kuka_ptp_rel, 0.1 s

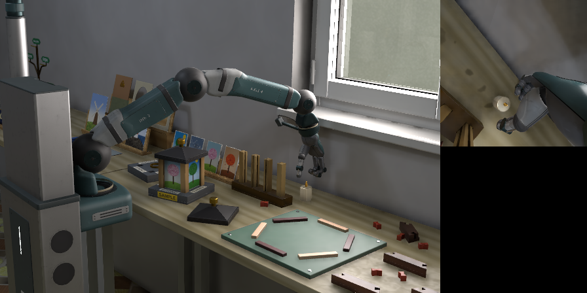R joints 22 51 56 59 -30, 671 -249 76, -40 -16 -90, 91 6 -42, 47, tips 15 7 124, 23 68 97, 5 70 104. Torso joints 496. Base. Camera -761 -1630 710, 60 76 -26, 79 -62 1

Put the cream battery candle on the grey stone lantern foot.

GRIP(47.5)
